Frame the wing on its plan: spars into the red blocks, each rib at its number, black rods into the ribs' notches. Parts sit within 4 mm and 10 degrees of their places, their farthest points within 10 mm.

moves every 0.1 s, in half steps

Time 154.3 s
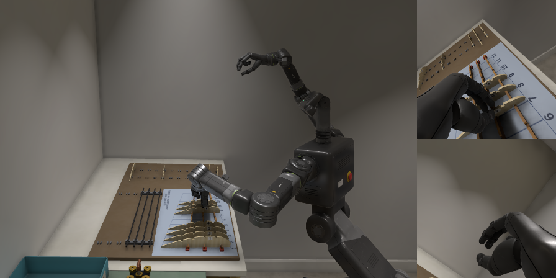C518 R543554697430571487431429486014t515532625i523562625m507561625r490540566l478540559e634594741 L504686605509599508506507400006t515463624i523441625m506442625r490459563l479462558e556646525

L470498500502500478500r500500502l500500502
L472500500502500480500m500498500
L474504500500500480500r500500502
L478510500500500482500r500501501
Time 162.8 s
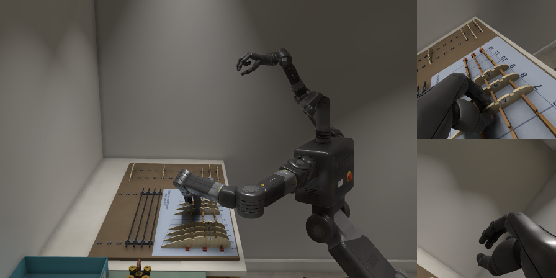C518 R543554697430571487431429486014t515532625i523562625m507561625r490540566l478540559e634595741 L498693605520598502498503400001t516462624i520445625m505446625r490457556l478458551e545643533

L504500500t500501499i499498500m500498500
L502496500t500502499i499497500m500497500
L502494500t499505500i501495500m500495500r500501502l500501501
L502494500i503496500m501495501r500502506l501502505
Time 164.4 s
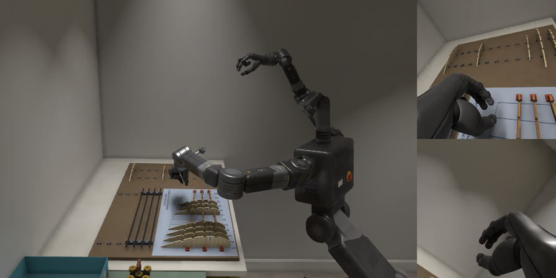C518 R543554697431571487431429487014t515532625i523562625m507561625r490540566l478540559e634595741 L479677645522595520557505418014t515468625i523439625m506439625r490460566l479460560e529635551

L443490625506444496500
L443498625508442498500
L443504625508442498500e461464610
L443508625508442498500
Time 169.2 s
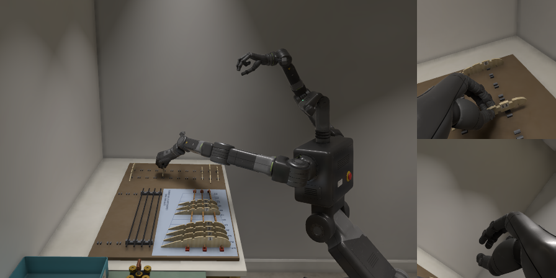C518 R543554697430571487431429486014t515532625i523562625m507561625r490540566l478540559e634594741 L447687712490590543599507509000t515459625i523445625m506446626r490459557l478459552e523636629

L504496496500502500500
L512490484500510500500r500498499l500499499e490482476
L522484468500520500500e477472440
L535472442500536500500e469462392
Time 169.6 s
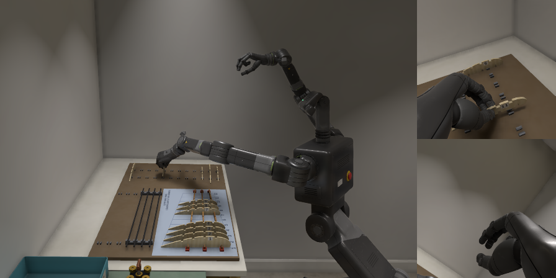C518 R543554697430571487431429486014t515532625i523562625m507561625r490540566l478540559e634594741 L448686710493590544600507503000t515459625i523445625m506446626r490457556l478458551e521633624

L551464419498550500500e469466358
L561452405500560500500e478474340
L571452397500568500500e490492338
L573458395500572500500
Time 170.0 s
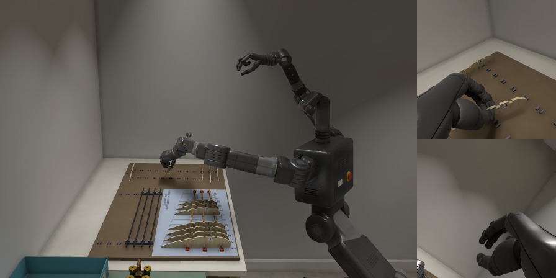C518 R543554697430571487431429486014t515532625i523562625m507561625r490540566l478540559e634594741 L459679693508590543595507468000t515459625i523445625m506446626r490457556l478458551e517628596

L575466397498572500500
L575478399498572500500
L577488401500574500500
L579504401500574500500
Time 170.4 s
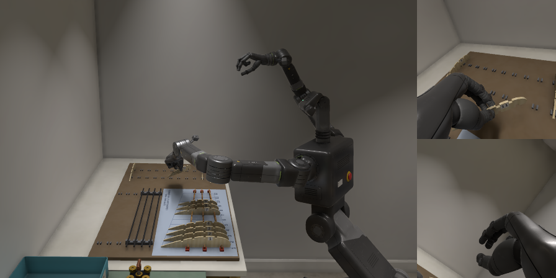C518 R543554697430571487431429486014t515532625i523562625m507561625r490540566l478540559e634594741 L471675676523591535575507434000t515459625i523445625m506446626r490457556l478458551e519634573

L579514403500574500500e523532430
L581524403500572500500e521526442
L581528407500570500500e520522452
L571530419500562500500e516520464
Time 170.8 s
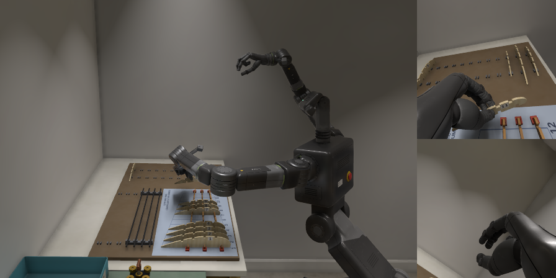C518 R543554697431571487431429486014t515532625i523562625m507561625r490540566l478540559e634594741 L486679658536591522537507408000t515459625i523445625m506446626r490457556l478458551e523639561

L559528435500552500500
L538528458500534500500
L522528478500518500500
L510518492
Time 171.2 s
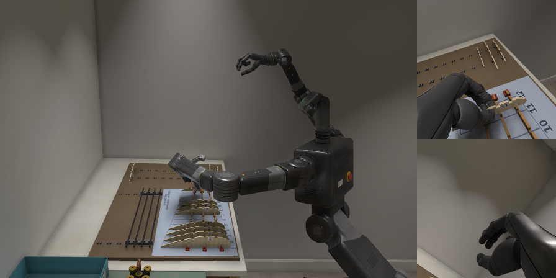C518 R543554697431571487431429487014t515532625i523562625m507561625r490540566l478540559e634595741 L496685646540591510508508401000t515459625i523445625m506446626r490457556l478458551e525642557

hold
hold
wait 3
L502498502
hold
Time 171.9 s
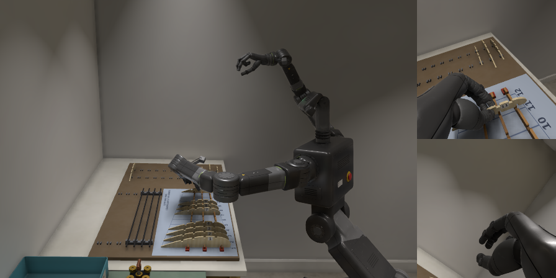C518 R543554697431571487431429486014t515532625i523562625m507561625r490540566l478540559e634595741 L496686645540591510508507401000t515459625i523445625m506446626r490457556l478458551e525642557

L502498502
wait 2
L502498500
L502502500502500500500
L502508500504500500500
L502510500504500498500
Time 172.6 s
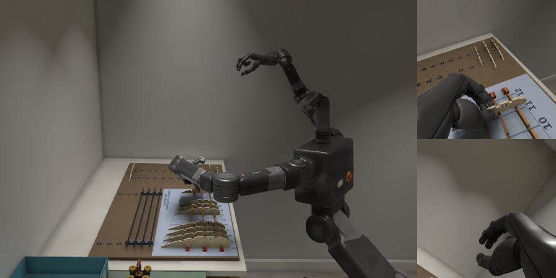C518 R543554697431571487431429486014t515532625i523562625m507561625r490540566l478540559e634595741 L496687646540591510507508401000t515459625i523445625m506446626r490457556l478458551e525642557

L502510500502500496500
L502510500502500494500
L500510500500500494500
L500510500500500494500
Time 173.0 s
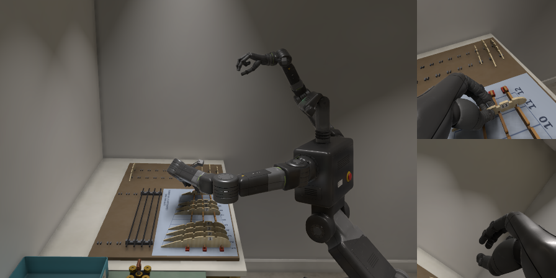C518 R543554697431571487431429486014t515532625i523562625m507561625r490540566l478540559e634594741 L496689646544589512508510401000t515459625i523445625m506446626r490457556l478458551e525643558

L502512500
L502514500500500500500
L504514500498500504500
L506514500498500506500
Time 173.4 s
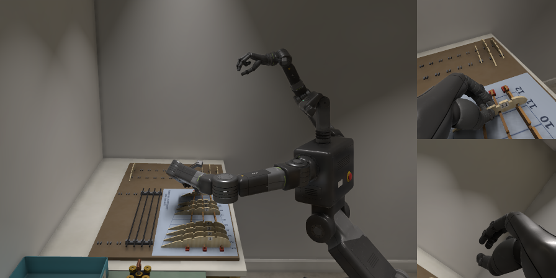C518 R543554697430571487431429487014t515532625i523562625m507561625r490540566l478540559e634595741 L496691646544589512508510401000t516459625i524444625m506446626r490457556l478458551e524644558

L508512498498500506500
L508510498500500506500
L508514498498500506500
L506518500
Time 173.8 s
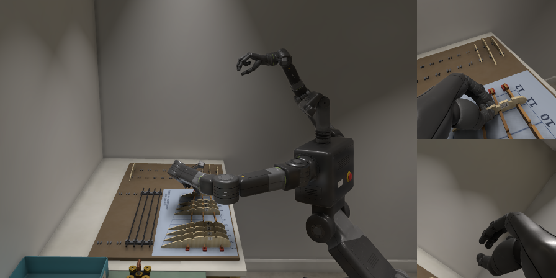C518 R543554697430571487431429486014t515532625i523562625m507561625r490540566l478540559e634595741 L496691646541590513508510401000t516459625i524445625m506446626r490457556l478458551e525644557

hold
L502498500500500500500
L504490500
Lt500482493m499511494
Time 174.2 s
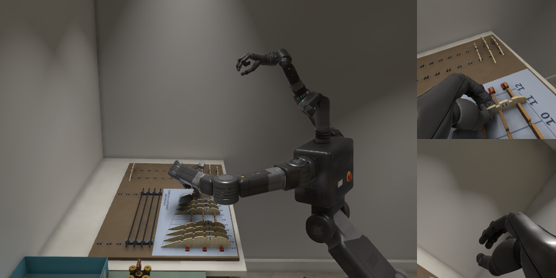C518 R542554697431571487430429487014t515532625i523562625m507561625r490540566l478540559e634595741 L496692646540591512508510401000t516459625i524445625m506446626r490457556l478458551e525644557

hold
hold
hold
Lt501480491i498510496
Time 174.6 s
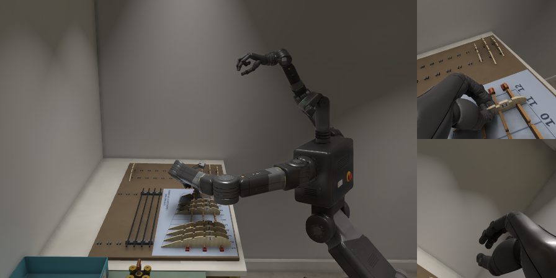C518 R543554697430571487431429486014t515532625i523562625m507561625r490540566l478540559e634594741 L496692646540591512508510401000t515459625i524445625m507446626r490457556l478458551e525644557

L504498500500502500500t503470485i497515494m498516491r500500501
L504500500500502498500t504466482i496517493m498518489
L504502500502504498500i496517492m498519488
L504504500t504466482i497518492
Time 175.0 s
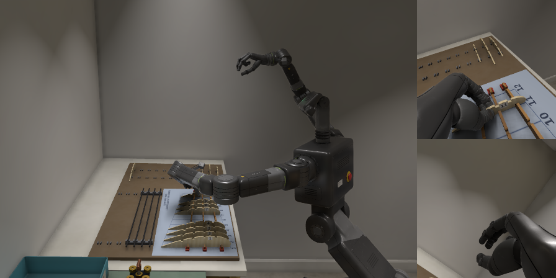C518 R543554697431571487431429486014t515532625i523562625m507561625r490540566l478540559e634594741 L497692646541590512506511401000t514458624i519445625m505446625r490457556l478458551e525644557

L504504500m499518489r500500499
L504504500500500504500
L504506500500500506500i502519491
L504508500500500506500
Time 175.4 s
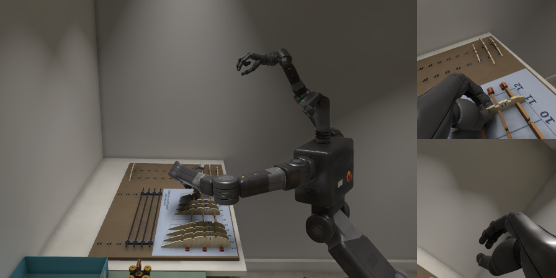C518 R543554697430571487431429486014t515532625i523562625m507561625r490540566l478540559e634594741 L496693646539591513506512401000t515458624i523446625m505446625r490457556l478458551e525645557

L504512500t504466481i500518491
L506514500498500502500i495514493
L506510500
L504506500i496516493
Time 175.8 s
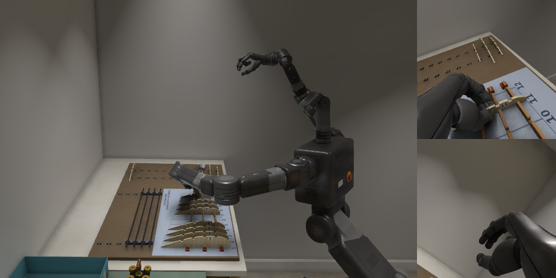C518 R543554697430571487431429486014t515532625i523562625m507561625r490540566l478540559e634595741 L496693646538592513506512401000t515458624i525445625m505446625r490457556l478458551e525645557

L504504500
hold
hold
L504502500t503468483i498518492m500517490
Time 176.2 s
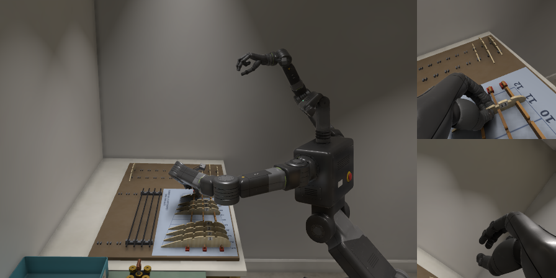C518 R543554697431571487431429486014t515532625i523562625m507561625r490540566l478540559e634595741 L497693646538592512505511401000t515458624i522445625m505446625r490457556l478458551e525645557

R504496500 Lt501484494i499509497m500509496
L504500500t500501500i499500500m501500500
R504494500 Li499499500m500499500
L504498500t500501500i499498500m500498500
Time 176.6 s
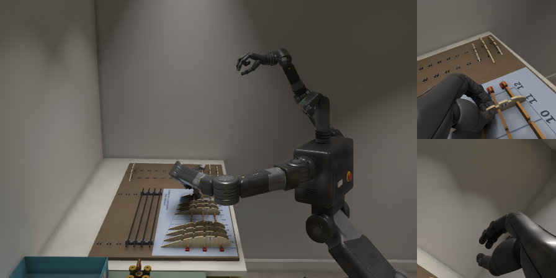C518 R543553697431571487431429487014t515532625i523562625m507561625r490540566l478540559e634594741 L497693646538592512505511401002t515461625i522444626m505444625r490457556l478458551e525645557

R506494500 Lt500501500i499498500m500498500
R506494500 Lt500502500i499497500m500497500
L502494500t500508500i501494500m500494500r500501502l500501501
L502492500t500507500i502496500m501496500r500502506l501502505
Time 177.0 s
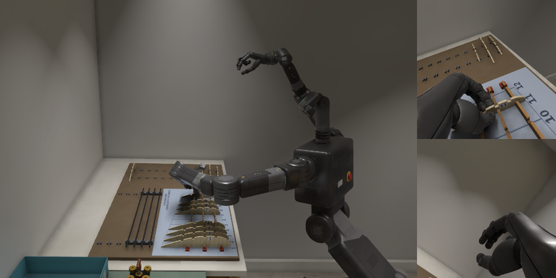C518 R543553697431571487431429486014t515532625i523562625m507561625r490540566l478540559e634594740 L497693646538592512505511401011t515465625i522439626m505440625r490458557l478459551e526645556

R510508506500504498500 L502486500t500504500i502499500r500501504l500502504
R518520512500508494500 L502476502r500503504l501502506
R532534526500514486500 L504456512500494502500r500502504
R544544536500520480500 L508438530500486502500l501500504
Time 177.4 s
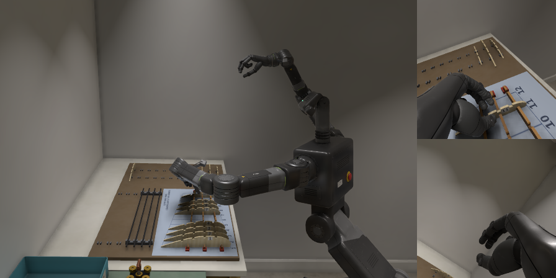C518 R546557700434575491426433491014t515532625i523562625m507561625r490540566l478540559e637594742 L497688647538592513507511401014t515468625i524439626m506439625r490461563l479461558e526644556

R558558545498528474500 L515434566498470504500l500500502
R567570553498534468500 L521442600496456504500r500500502e488470524
R569576559498536466500 L527452624496444506500r500499501e480460542
R567576557498534466500 L527458630496440506500r500499501
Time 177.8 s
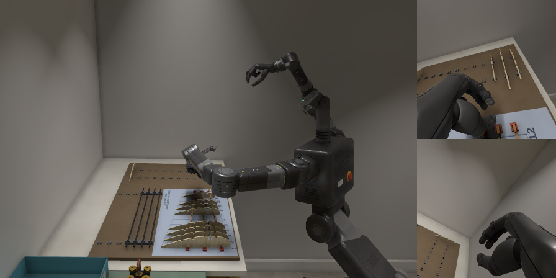C518 R558571710449586502414449509014t515532625i523562625m507561625r490540566l478540559e646594746 L500678666530593520535509407014t515468625i524439626m506439625r490460565l478461559e524638560

R565576555496534468500 L527462632496440506500
R563574553496532470500 L527466630496440506500r500500501
R561578553494532470500 L527472632496440506500
R563582553492532470500 L527476636496436504500
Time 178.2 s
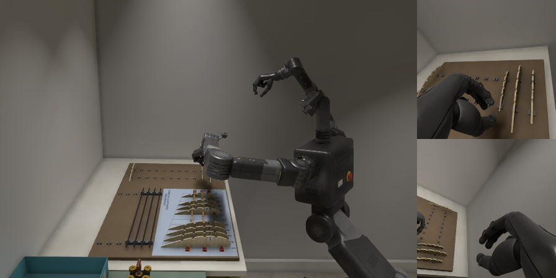C518 R569584719465594508410465527014t515532625i523562625m507561625r490540566l478540559e655597750 L503673687519595526564508423014t515468625i524439626m506439625r490460566l478461560e519629577

R563584553490532472500 L527482638494436504500e494448666
R561586553488532472500 L527488640494434504500e510454684
R559588553488530474500 L527494640492436504500e530464692
R559588551488530474500 L525498640492434502500e552478700
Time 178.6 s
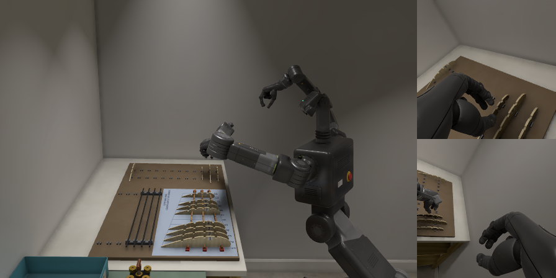C518 R582604731486599505414486550014t515532625i523562625m507561625r490540566l478540559e662603754 L508670717505596527591507459014t515468625i524439626m506439625r490460566l478461560e520621610

R554580547490528476500 L523498630494440502500e570490691
R548574540490524478500 L523502614494446502500
R532562526494516484500 L517514578496462502500
R516548512496510492500 L510524542498476500500
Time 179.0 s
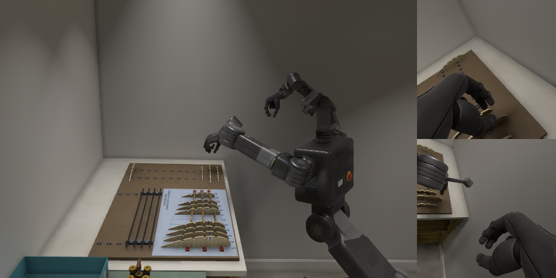C518 R591616738498600500421498561014t515532625i523562625m507561625r490540566l478540559e669609758 L512671736496597524599507487014t515468625i524439626m506439625r490460566l478461560e533620641

R504526500500504496500 L500520510
L498510498500496500500
hold
hold
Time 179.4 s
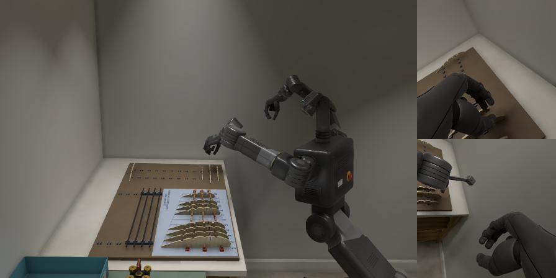C518 R591620738500600500422500563014t515532625i523562625m507561625r490540566l478540559e669610758 L512674737495597523599507492014t515468625i524439626m506439625r490460566l478461560e535622645

hold
hold
hold
R498498494 L498498494
hold
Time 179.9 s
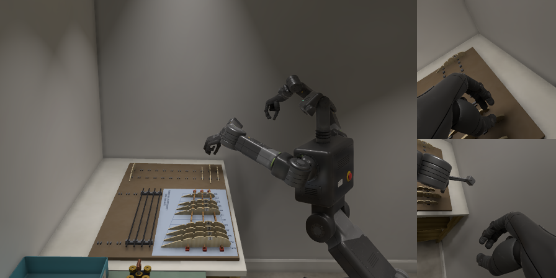C518 R591620739500600500422500563014t515532625i523562625m507561625r490540566l478540559e669610758 L512674738495597523599507492014t515468625i524439626m506439625r490460566l478461560e535622645

R498496496
hold
hold
hold
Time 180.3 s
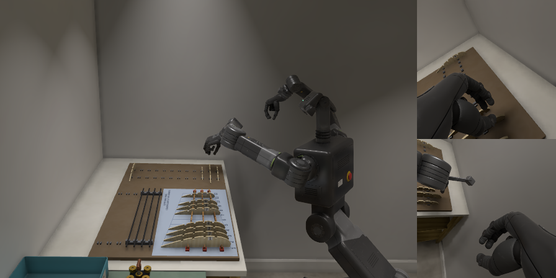C518 R591620738500600500422500563014t515532625i523562625m507561625r490540566l478540559e669610758 L511674737495597523599507492014t515468625i524439626m506439625r490460566l478461560e534622644

B498499504
R500498496 B492494517
B483488535
B477484549
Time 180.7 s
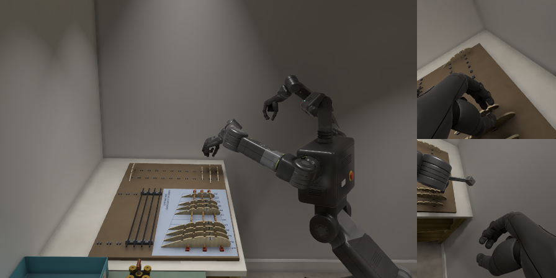C518 R588620735500600500418500557014t515532625i523562625m507561625r490540566l478540559e667610759 L509675728494597522600507498014t515468625i524439626m506439625r490460566l478461560e538622639

B475484550
B480487540
B489493521
hold
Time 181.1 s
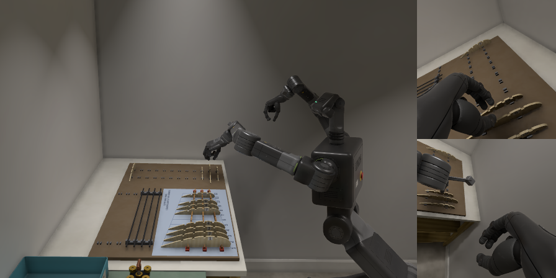C518 R589620728499600500413499549014t515532625i523562625m507561625r490540566l478540559e662610760 L511673714491597522599507508014t515468625i524439626m506439625r490460566l478461560e547622626

hold
hold
hold
hold
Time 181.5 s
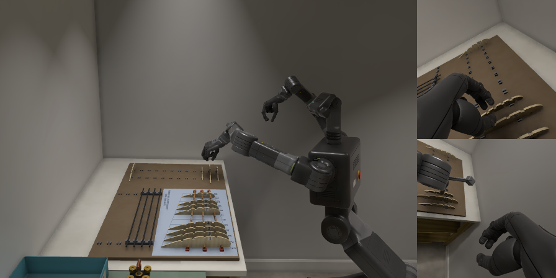C518 R587620728500600500413500549014t515532625i523562625m507561625r490540566l478540559e661610760 L509674715492597522599507507014t515468625i524439626m506439625r490460566l478461560e547622627

hold
hold
hold
hold
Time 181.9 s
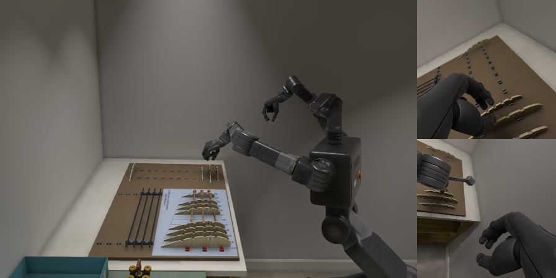C518 R588620728500600500413500549014t515532625i523562625m507561625r490540566l478540559e662610760 L509674715492597522599507507014t515468625i524439626m506439625r490460566l478461560e547622627

hold
hold
L500508498
L500520498
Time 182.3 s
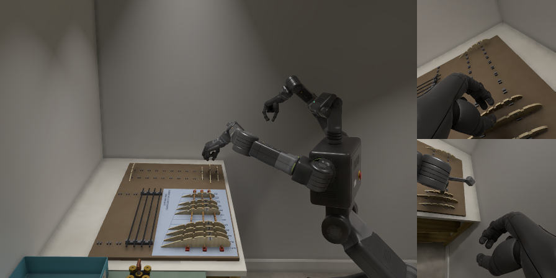C518 R588620728500600500413500549014t515532625i523562625m507561625r490540566l478540559e662610760 L509675715492597522599507507014t515468625i524439626m506439625r490460566l478461560e547623627

L500536498
L500542498
L500540498
L500528498
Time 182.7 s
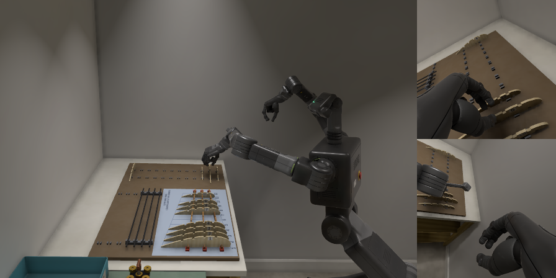C518 R588620728500600500413500549014t515532625i523562625m507561625r490540566l478540559e662610760 L509683715492597522599507507014t515468625i524439626m506439625r490460566l478461560e546627627

hold
L501504496
hold
hold
L500512498
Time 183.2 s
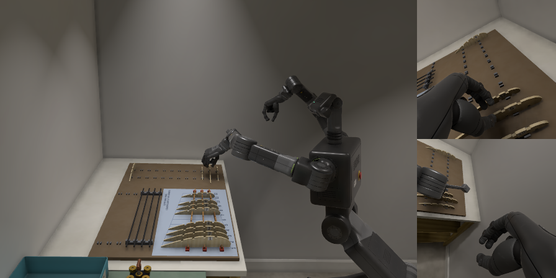C518 R588620728500600500413500549014t515532625i523562625m507561625r490540566l478540559e662610760 L509684715492597522599507507014t515468625i524439626m506439625r490460566l478461560e546628627

L500524498502502500500
L502534498
L501530496e499510504
L503518496500500500500e501506504
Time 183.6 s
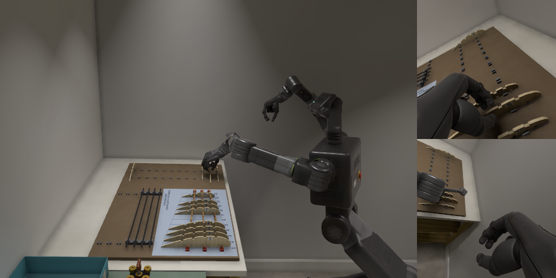C518 R588620728500600500413500549014t515532625i523562625m507561625r490540566l478540559e662610760 L509690715492597523600507507014t515468625i524439626m506439625r490460566l478461560e545631627

hold
L502498498
L500498498
hold
Lt500494500i500506500m500505500
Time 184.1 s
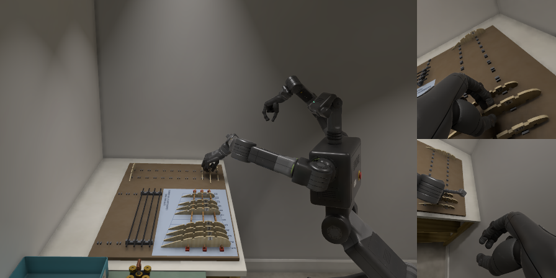C518 R588620728500600500413500549014t515532625i523562625m507561625r490540566l478540559e662610760 L509691715492597522600507507014t515468625i524439626m506439625r490460566l478461560e546631628

hold
Lt500494500i500506500m500506500
Lt500495500i500506500m500506500
Lm500506500
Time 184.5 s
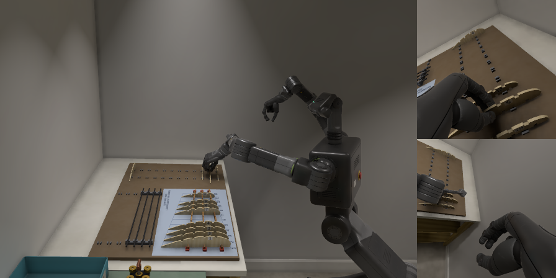C518 R588620728500600500413500549014t515532625i523562625m507561625r490540566l478540559e662610760 L509691715492597522600507507002t515462625i524445626m506445626r490460566l478461560e546631628

Lt501495498i499503498m500502498
Lt502487495i498505497m499504497r500500498l501499498
Lt502480491i498508496m499506495r500500497
L500492498t502481492i498509496m499507496r500500497l501500497
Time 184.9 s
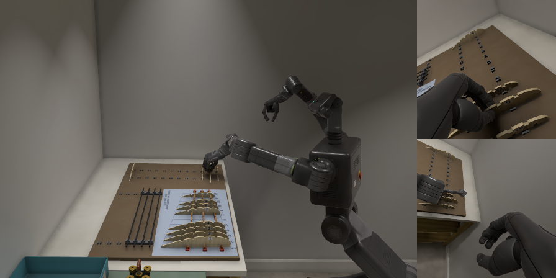C518 R588620728500600500413500549014t515532625i523562625m507561625r490540566l478540559e662610760 L509691715492597522600507507000t515460624i524446626m506446625r490460564l479460558e546631628

L501484496i498510496m500508496r500500497l500500498
L501470496r500500497l500500498
L501458496r500500497l500500498
L500454498r500500497l501499498
